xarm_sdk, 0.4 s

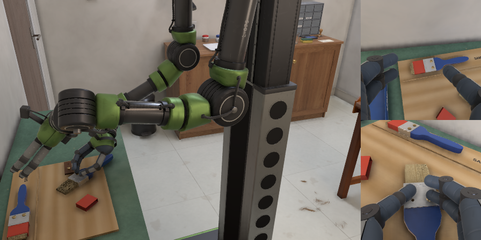R 495 -63 49, 77 41 -49, 55 -81 18, 11, tips 0 -15 145, 12 13 146, -12 14 147. L 607 146 243, 68 -18 -71, -26 -97 0, 61, tips 0 39 146, 12 -39 147, -12 -39 147. Base. Camera 472 885 677, -30 -84 -45, -94 34 -1
right.set_servo_cartesian([494.9, -62.6, 48.8, 160.2, -58.5, 51.2])
right.set_gripper_position(76)
right.move_thumb(0.0, -14.9, 145.1)
right.move_index(11.5, 13.1, 146.2)
right.move_middle(-11.5, 13.9, 147.0)
left.set_servo_cartesian([606.7, 146.1, 242.9, -179.9, -45.0, -14.9])
left.set_gripper_position(409)
left.move_thumb(0.0, 39.2, 146.0)
left.move_index(11.5, -38.5, 146.8)
left.move_middle(-11.5, -38.5, 146.8)
base.move(0.0, 0.0, 0.0)

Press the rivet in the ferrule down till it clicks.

right.set_servo_cartesian([497.6, -60.8, 31.5, 160.2, -58.5, 51.2])
right.set_gripper_position(81)
right.move_index(11.5, 12.3, 146.1)
right.move_middle(-11.5, 13.4, 146.9)
left.set_servo_cartesian([606.4, 146.1, 243.1, -179.9, -45.0, -14.9])
left.set_gripper_position(413)
left.move_thumb(0.0, 39.1, 146.1)
left.move_index(11.5, -38.6, 146.6)
left.move_middle(-11.5, -38.6, 146.6)
base.move(0.0, 0.2, 0.0)
